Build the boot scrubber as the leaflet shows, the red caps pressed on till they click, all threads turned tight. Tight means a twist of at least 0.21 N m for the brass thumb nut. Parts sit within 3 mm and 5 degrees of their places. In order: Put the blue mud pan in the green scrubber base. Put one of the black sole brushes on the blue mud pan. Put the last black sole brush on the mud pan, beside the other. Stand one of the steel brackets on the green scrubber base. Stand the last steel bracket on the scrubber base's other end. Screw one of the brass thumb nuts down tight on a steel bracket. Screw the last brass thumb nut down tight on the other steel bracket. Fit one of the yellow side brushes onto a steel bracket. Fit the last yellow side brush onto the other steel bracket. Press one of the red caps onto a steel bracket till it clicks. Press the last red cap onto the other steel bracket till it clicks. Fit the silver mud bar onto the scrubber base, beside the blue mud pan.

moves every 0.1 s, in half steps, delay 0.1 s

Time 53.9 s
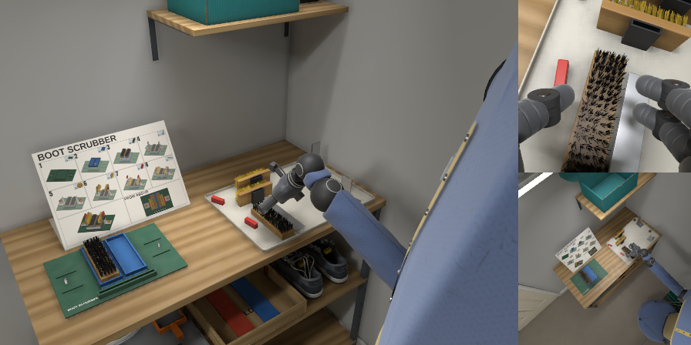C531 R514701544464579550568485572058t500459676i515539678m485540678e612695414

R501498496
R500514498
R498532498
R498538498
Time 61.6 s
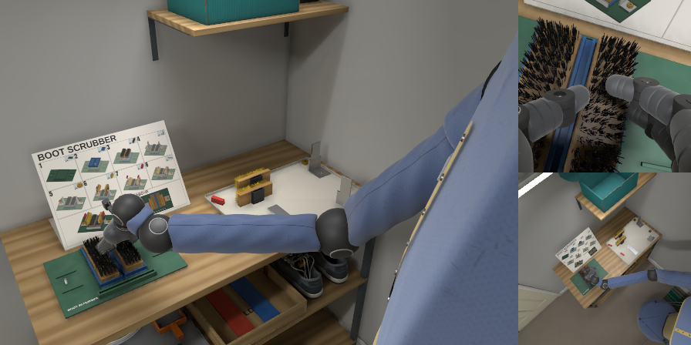C531 R405707503467579552571485569025t500474676i515510673m485532679e552669464

hold
hold
R500496500500500500500t500509497m500486496
R500494500t500499500m500499500
R500492500t500499500i500502500m500501500
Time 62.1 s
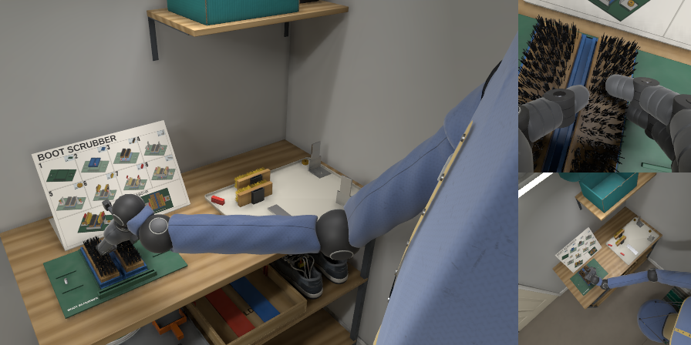C531 R405707503467579551571485569026t500473676i515510673m485533679e552669464

R500492500t500498500i500503500m500503500
R500490498t500497500i500505501m500504500
R501484496t500492500i500515503m500507500
R502470496t500492500i500518503m500503499
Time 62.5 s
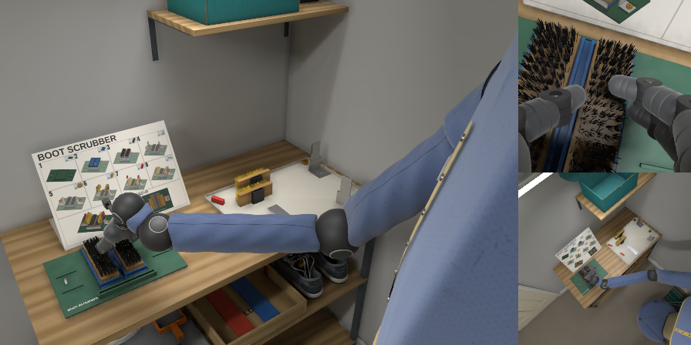C531 R405706503467579552571485569036t500468676i515516674m485537679e552668465

R502458496t500495500i500516503m500499499
R500458498i500511502m500496499
R500462498i500506502
R500476498i500504501
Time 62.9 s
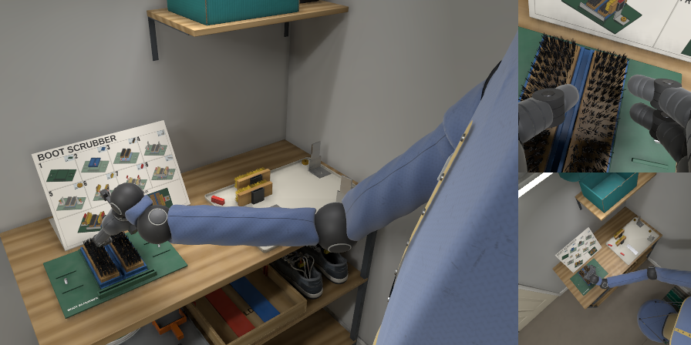C531 R405698503467579551571485569049t500463676i515533677m485536678e551666469

R500490498
hold
hold
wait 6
R502496496e492504483
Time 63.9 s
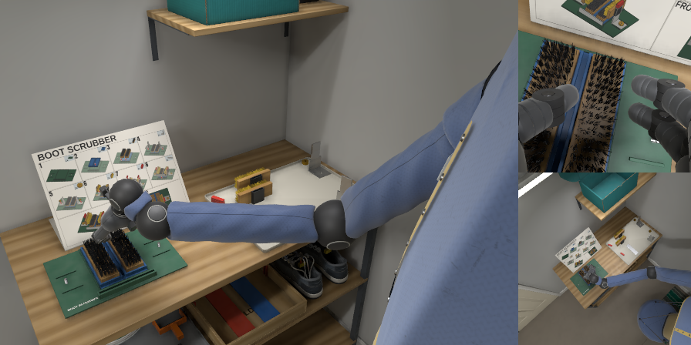C531 R405697503467579551571485569049t500463676i515535678m485535678e551666469

Re489506476
R504494499t500504500i500496500m500496500
R516476504t500511500i500489500m500489500
R533458512t500505499i500496499m500496499
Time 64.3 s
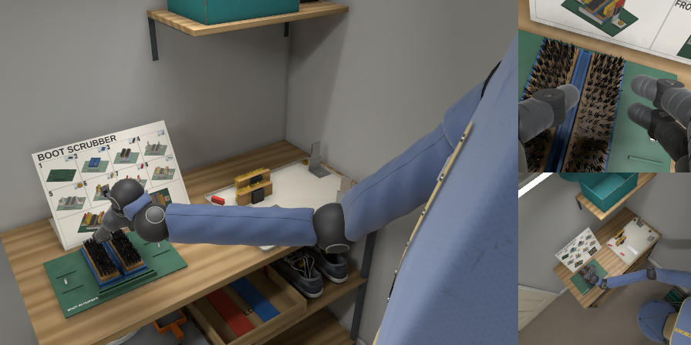C531 R407695503467579551571485569041t500467676i515531678m485532678e551666469

R563460524498500500500t500502500i500498500m500498500
R591474532t500501500i500499500m500499500
R604484537498500500500t500510498i500493499m500492499
R604488537t500502500i500498500m500498500
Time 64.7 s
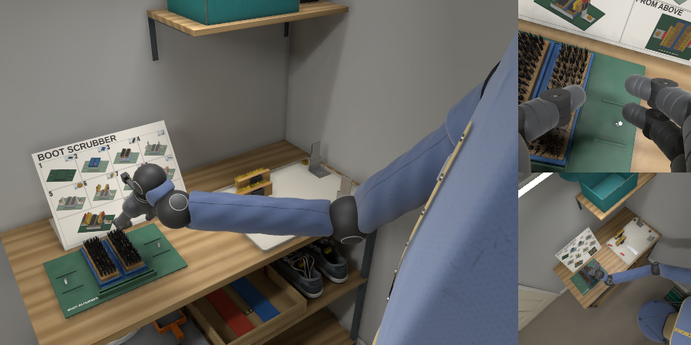C531 R424689510466580550571486569032t500473676i515527677m485527678e566668478

R604492537t500502500i500499500m500498500
R604492537500502502500t500508498i500493499m500493499
R606492540498500502500t500501500i500499500m500499500
R604492537t500508497i500493498m500493498
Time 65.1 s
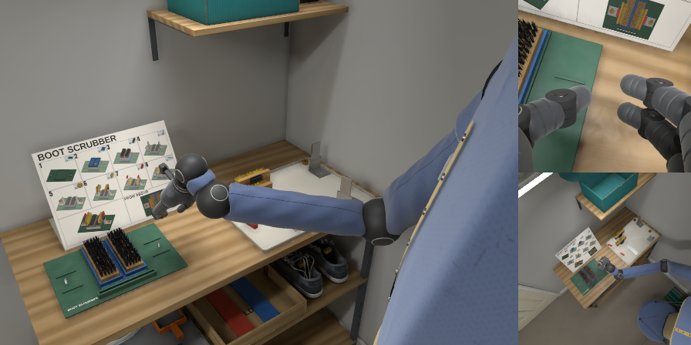C531 R446688519465580549571488570020t500479675i515522677m485522677e587674479

R604492537t500495502i500502501m500502501
R606492538500502500500t500496502
R606492538
R604494537i500502501
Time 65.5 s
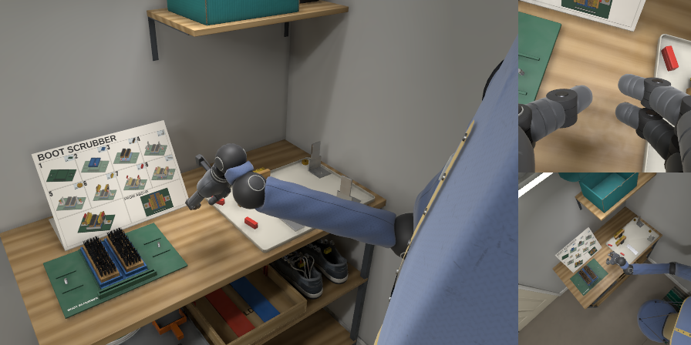C531 R469686527465580548571489570025t500475676i515523678m485523678e605680471

R604492537500500500500
R604492537m500501500
R602494535500502500500
R604492539500502500500
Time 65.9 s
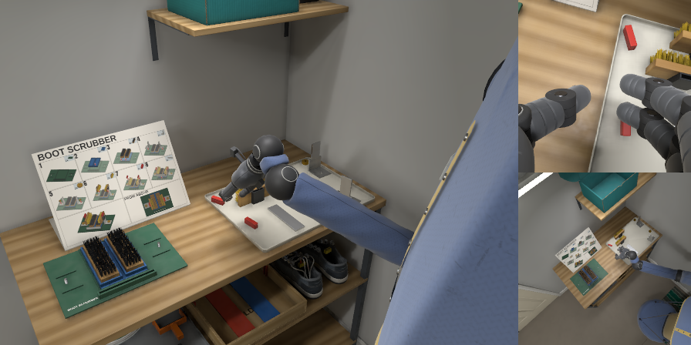C531 R491685536464580547570491570026t500475677i515524678m485524678e613689451

R606494540
R604494539500502500500
R604494537
R604492537500502498500
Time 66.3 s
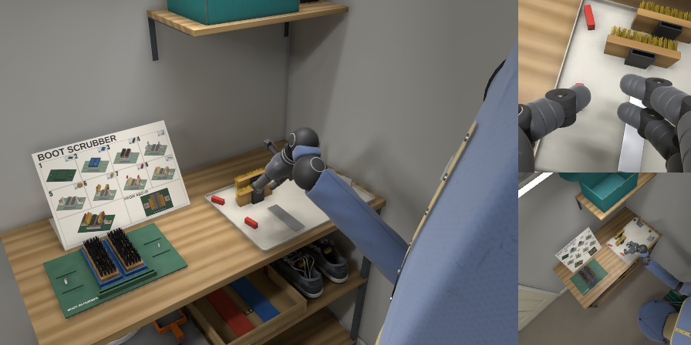C531 R514684545463581546570492571027t500475677i515524678m485524678e603693425

R604492539500502498500
R606494542
R604494539498502500500
R604492539
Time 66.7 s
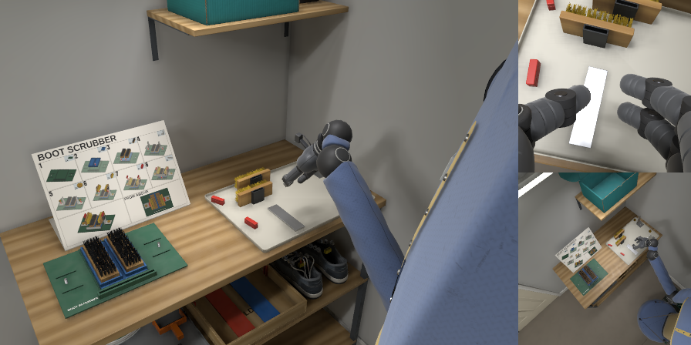C531 R537683554463581545571493571027t500475677i515524678m485524678e583691414

R602492539
R604494539500502498500
R604494539
R600494537498500500500
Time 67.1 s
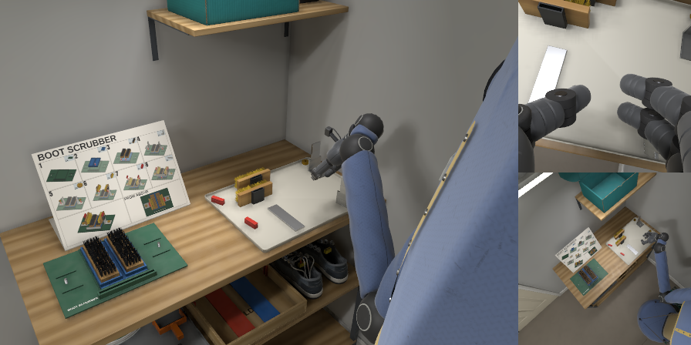C531 R560683562462581545571494570027t500475677i515524678m485524678e569687419

R589496533
R573500527
R554510519498502498500
R535516512
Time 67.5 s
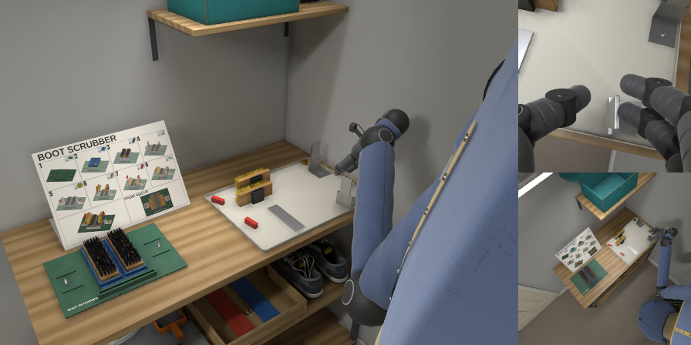C531 R576684568462581544571495571027t500475677i515524678m485524678e565685429

R516510504
R504502499
hold
hold
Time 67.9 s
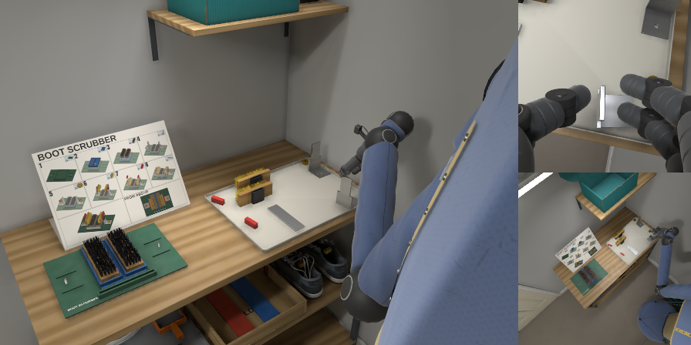C531 R578686569463582544571495570027t500475677i515524678m485524678e565685430

R501516496t500504500i500496500m500496500
R502534496t500505500i500495500m500495500
R501544496t500505500i500495500
R501542496t500505500i500495500m500495500
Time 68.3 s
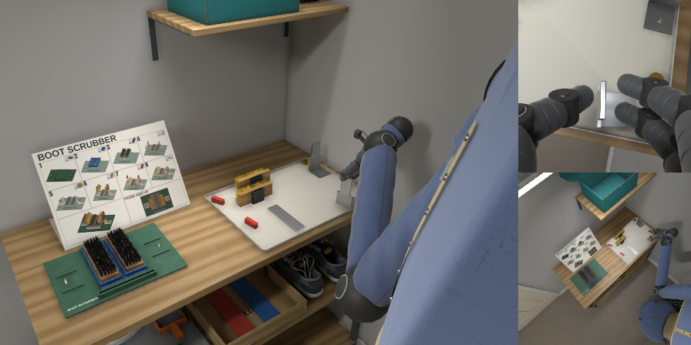C531 R578692569462582544571495570018t500479677i515520678m485520678e559682428

R499534496t500505500i500495500m500495500
R501522496t500505500i500495500m500495500
R501510496t500505500i500495500m500495500
Rt500505500i500495500m500495500
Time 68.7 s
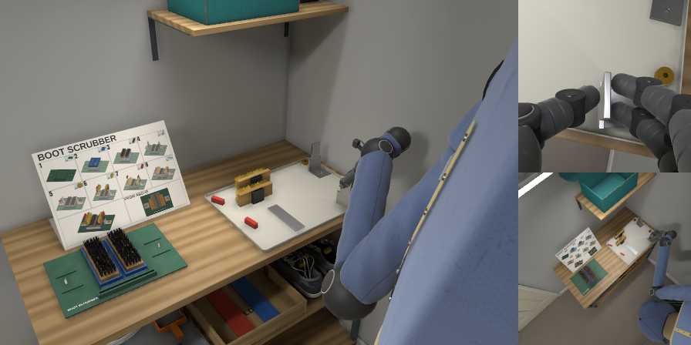C531 R578698569463582544571495570007t500485677i515514678m485515678e553680427

Rt500505500i500494500m500495500
Rt500501500i500499500m500499500
Rt500512494i500490495m500491496
Rt500524486i500481490m500481490
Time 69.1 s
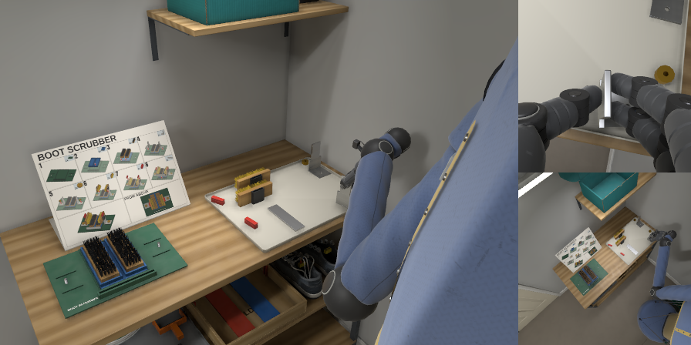C531 R578698569463582544571495570002t500488677i515512679m485512678e554680427

Rt500533480i500474486m500474486
Rt500531481
Rt500531481
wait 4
R502494500
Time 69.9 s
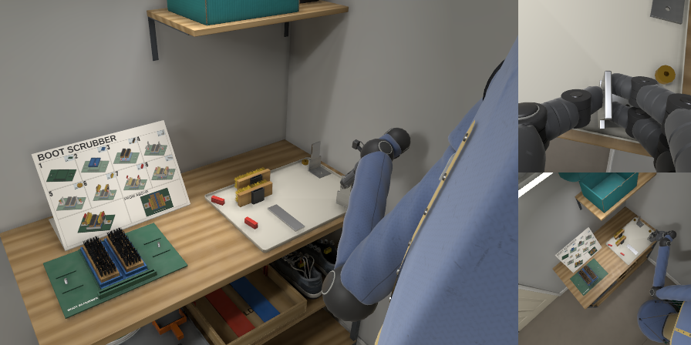C531 R578699569463582544571495570000t500489675i515511678m485511677e554680427

hold
hold
R501494496
hold
R501490496
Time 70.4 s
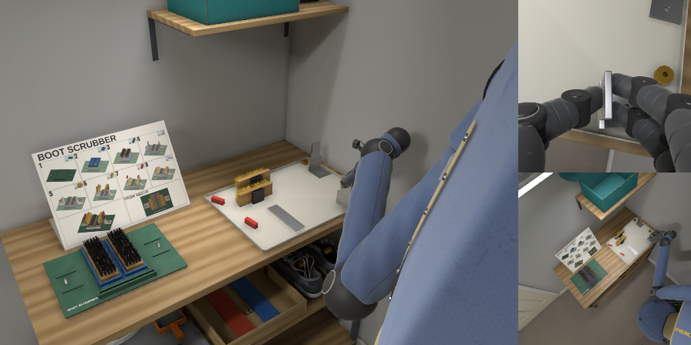C531 R578698569463582544571495570000t500489675i515511678m485511677e554680428

R499466496
R497438496502500500500
R481416488
R458410479
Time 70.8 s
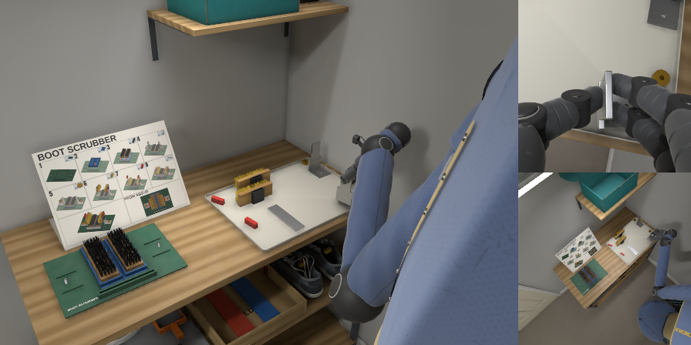C531 R577690569463582544571494570000t500490675i515511678m485511677e564685428

R432430467500502500500
R412452461
R403468457502502502500
R398472459502502502500
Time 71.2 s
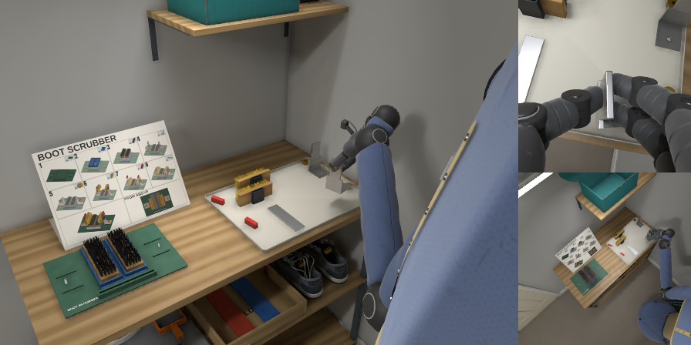C531 R561678562465582545572494569000t500490675i515511678m485511677e582691423

R398480459502504502500
R400484459
R401488457499502504500
R397488457499502504500
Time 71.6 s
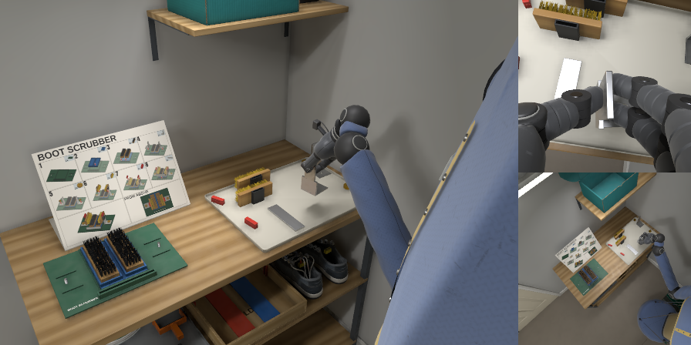C531 R540675553466582546574493567000t500490675i515511678m485511677e602693426

R397492457502502502500
R394494458502502502500
R396496459499502504500
R396494459499502504500
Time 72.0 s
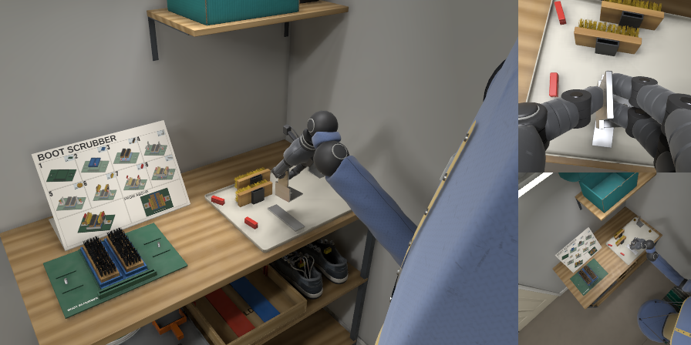C531 R518676545468582547576493564000t500490675i515511678m485511677e620690444

R395498456499502504500
R394500458500502502500
R392500458500502502500
R394500458500502502500
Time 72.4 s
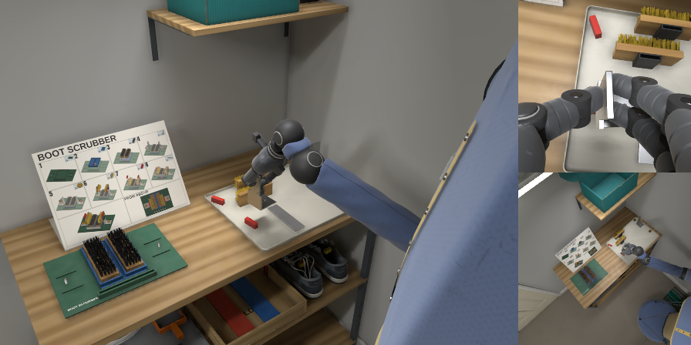C531 R496678536469582548578493562000t500490675i515511678m485511677e622682469

R395500456499502504500
R395500456499502504500
R395502456499502504500
R393502456500502502500
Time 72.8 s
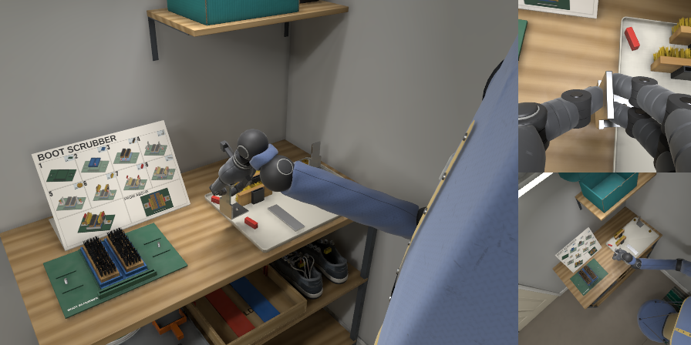C531 R474680527470582549580493560000t500490675i515511678m485511677e609674483

R395500456500502502500
R395500456498502502500
R397502457498502502500
R395504454500502502500
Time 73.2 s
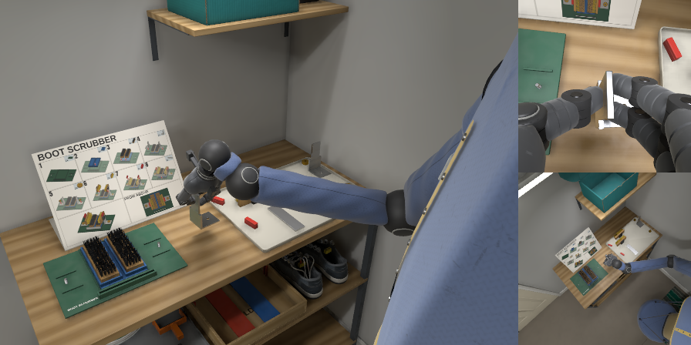C531 R452683519471582550581494558000t500490675i515511678m485511677e589669488

R401504457500504502500
R405504458
R418504463500502502500
R429508469
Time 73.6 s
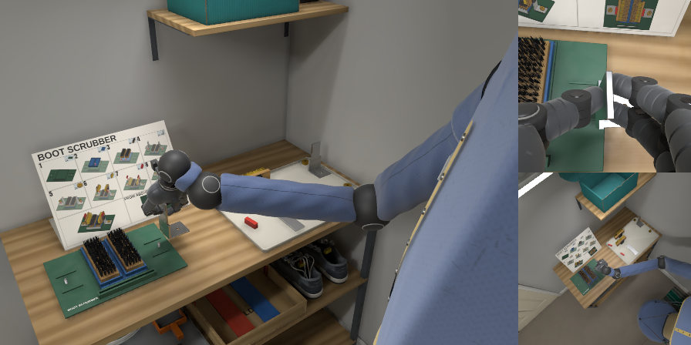C531 R431686510472582550583494556000t500490675i515511678m485511677e570665486

R448512477
R468518484500500502500
R487510492
R497500496t500530482i500474486m500474486
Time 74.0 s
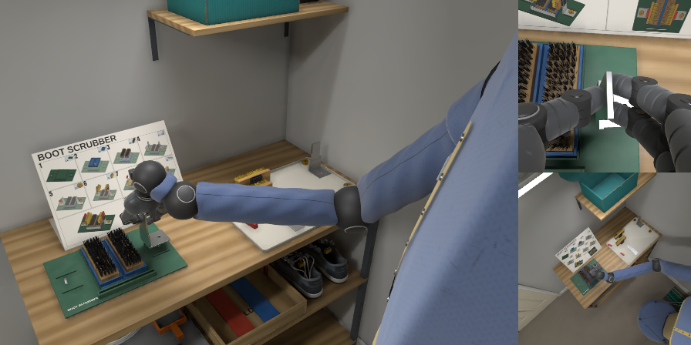C531 R421690506472582550583494555000t500490675i515511678m485511677e563664482

hold
hold
hold
hold
R501496496
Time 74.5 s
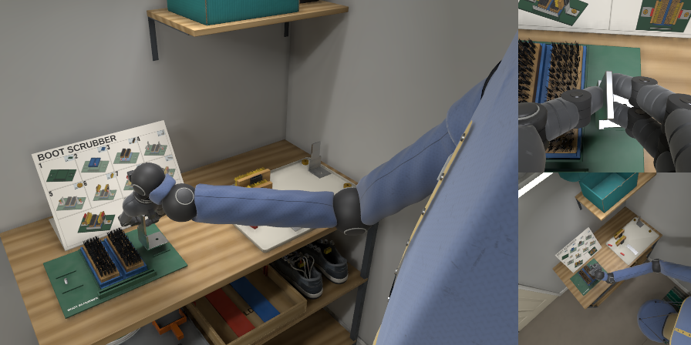C531 R421690506472582550583495555000t500490675i515511678m485511677e563665481

hold
hold
hold
R499496496502504496500
R499500496505508493500
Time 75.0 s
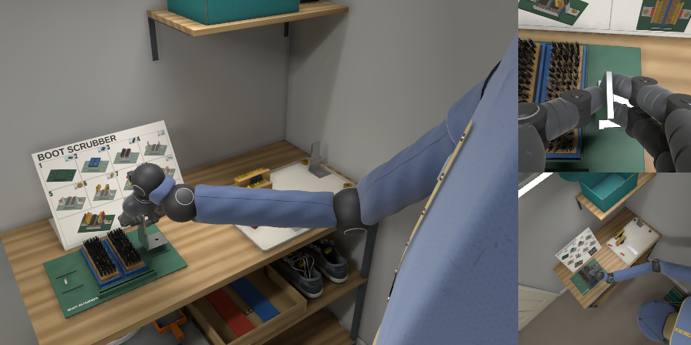C531 R421690506473582551584494554000t500490675i515511678m485511677e562664483

R498502500505510493500
R500506498
R501506496
R503506494
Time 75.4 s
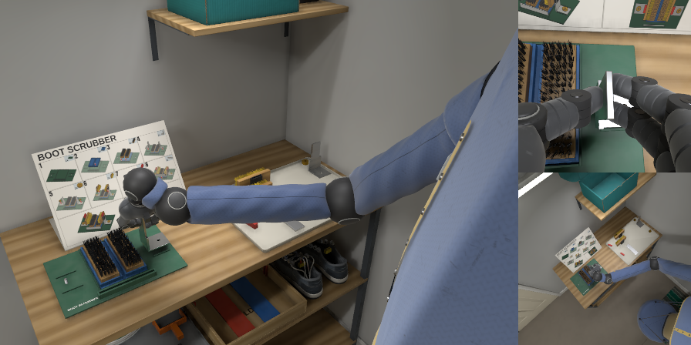C531 R421693507478581554586490550000t500490675i515511678m485511677e560660486

R502506496
R501508496
R501508496
R501506496
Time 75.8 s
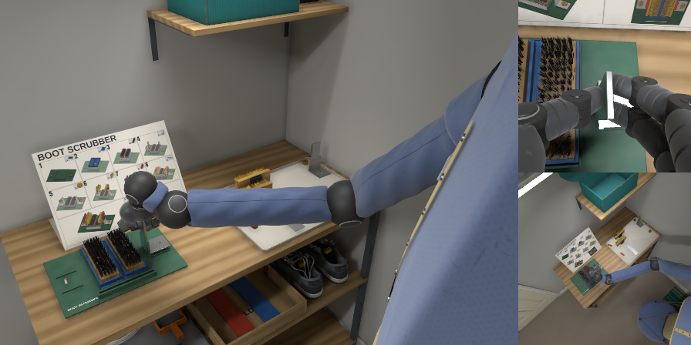C531 R421695506478582554586490550000t500490675i515511678m485511677e560661484

R500506498
R500506498
R502504496
hold
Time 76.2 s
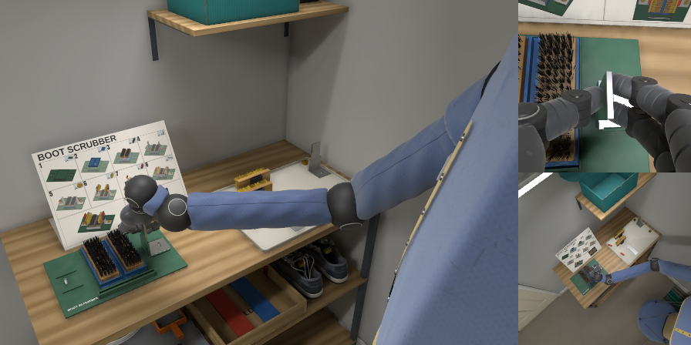C531 R421697506478581554586490550000t500490675i515511678m485511677e560662484

R501498496
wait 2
Rt500516492i500486494m500486494
R500496498t500499500i500499500m500499500
Rt500499500i500501500m500501500
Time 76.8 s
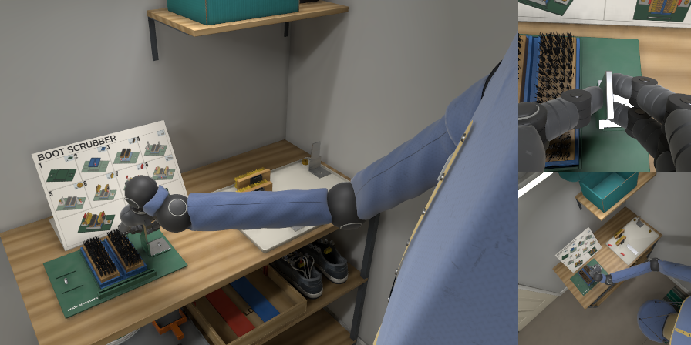C531 R421697506478581554586490550001t500489676i515512678m485512678e560662484

Rt500498500i500502500m500503500
Rt500497500i500503500m500503500
R500496498t500492500i500508500m500508500
R501492496t500488501i500511500m500510500
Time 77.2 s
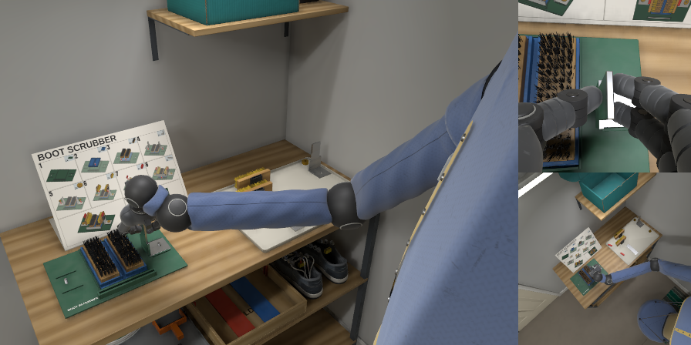C531 R421697506478581554586490550009t500484676i515516678m485516678e560662483

R502484496i500509500m500508500
R504462499i500504500
R509440505500498498500i500501500
R529432524501490496500
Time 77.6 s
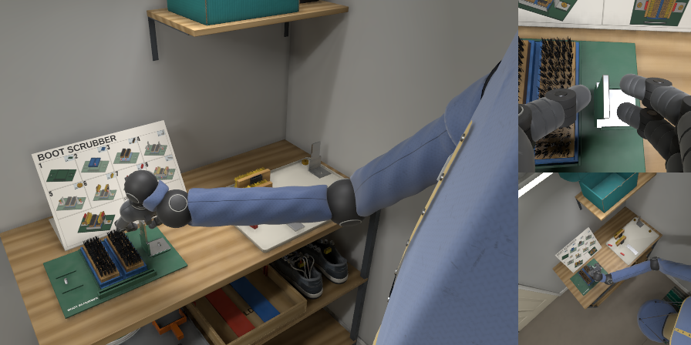C531 R422690507478581554586490551027t500475677i515524678m485524678e560659487

R553440545499484494500
R573460562497480492500
R580478569499476490500
R584486573501474490500
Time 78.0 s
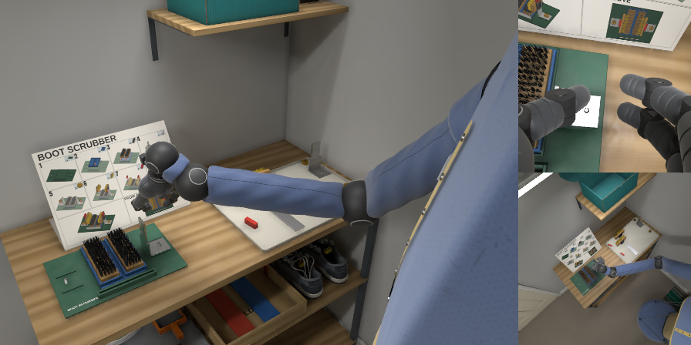C531 R435681519475584549576486563027t500474677i515524678m485524678e573666486

R584488573502474488500
R582488573502476488500
R580488571501476490500
R582488571503474490500
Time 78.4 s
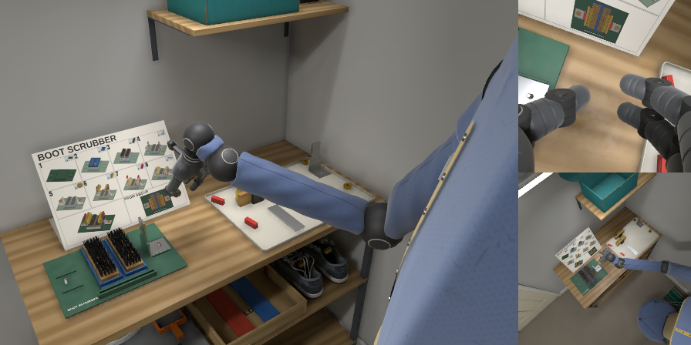C531 R453679535472586543561481577027t500474677i515524678m485524678e584676474

R582488571505476489500
R584486573505476489500
R584488573503476488500
R582486573505476491500
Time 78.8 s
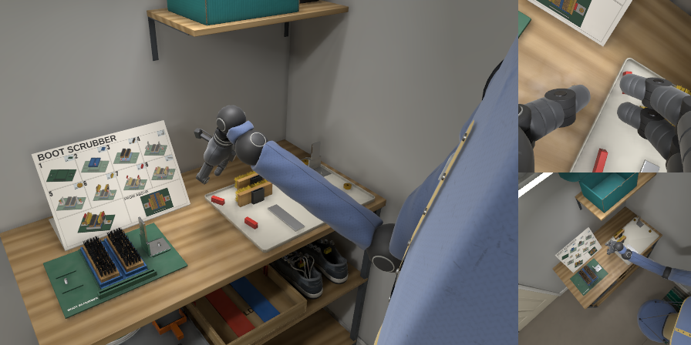C531 R471676552470587540544476586027t500474677i515524678m485524678e585682462

R580486571505476491500
R580488571505474489500
R580486571507474489500e462496481
R580486573507476491500
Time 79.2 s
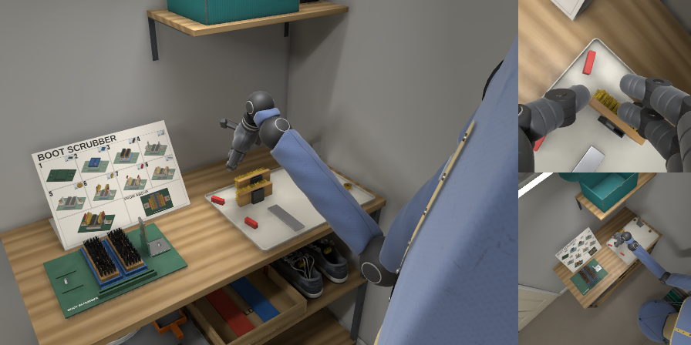C531 R489674568469588537524470592027t500474677i515524678m485524678e577683454

R580488573505476491500
R582488573503476488500
R580490573503476488500
R579492575502474488500
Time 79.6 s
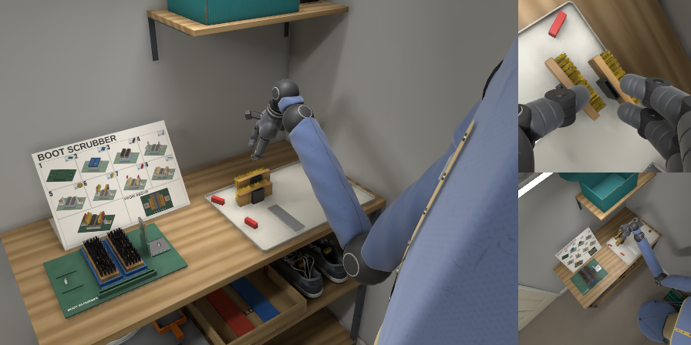C531 R506673584468589533505467594027t500474677i515524678m485524678e567679456

R580494573500474488500
R580494573498476488500
R580498573496476485500
R580502573494474483500
